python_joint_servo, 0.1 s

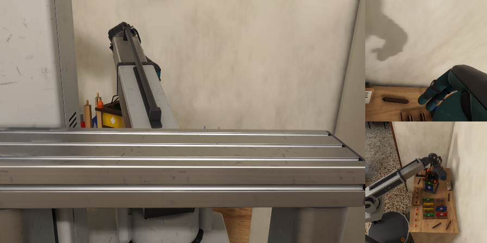R joints -13 107 173 -34 -91 60, 731 61 1188, -2 -1 -100, 60 -80 0, 24, tips 15 28 122, 23 67 123, 6 67 123, -9 32 78, -18 32 70. Torso joints 693. Base. Camera -527 5 1492, 94 -6 -33, -5 -100 3
arm.servo_j([-0.230, 1.874, 0.173, -0.588, -1.591, 1.050])
arm.gripper.move(0.024)
arm.move_thumb(0.015, 0.028, 0.122)
arm.move_index(0.023, 0.067, 0.123)
arm.move_middle(0.006, 0.067, 0.123)
arm.move_ring(-0.009, 0.032, 0.078)
arm.move_little(-0.018, 0.032, 0.070)
torso.move(0.693)
base.move(0.000, 0.000, 0.000)

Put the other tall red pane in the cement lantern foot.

arm.servo_j([-0.163, 1.852, 0.169, -0.617, -1.628, 1.140])
arm.gripper.move(0.025)
arm.move_ring(-0.009, 0.032, 0.077)
